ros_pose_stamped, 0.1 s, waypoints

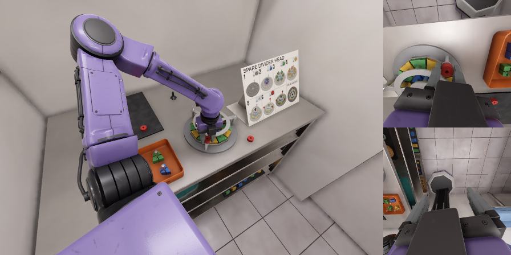R 388 -170 385, 0 0 -100, 0 -100 0, 94. L 407 350 92, 0 0 -100, -91 42 0, 31. Base. Head 52 48. Camera 99 62 629, 41 53 -74, 79 -62 0
right_pose: {position: {x: 0.3880, y: -0.1703, z: 0.3847}, orientation: {x: -1.000, y: -0.001, z: 0.000, w: 0.001}}
right_gripper: {position: 0.0940}
left_pose: {position: {x: 0.4075, y: 0.3499, z: 0.0918}, orientation: {x: -0.538, y: 0.843, z: 0.001, w: 0.001}}
left_gripper: {position: 0.0307}
base: {forward: 0.0000, left: 0.0000, turn_left: 0.000}
head: {pan: 0.906, tilt: 0.838}

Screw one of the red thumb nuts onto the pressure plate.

right_pose: {position: {x: 0.3888, y: -0.1693, z: 0.3846}, orientation: {x: -1.000, y: 0.000, z: 0.000, w: 0.001}}
left_pose: {position: {x: 0.4074, y: 0.3497, z: 0.0920}, orientation: {x: -0.542, y: 0.840, z: 0.001, w: -0.002}}
left_gripper: {position: 0.0407}
head: {pan: 0.891, tilt: 0.834}
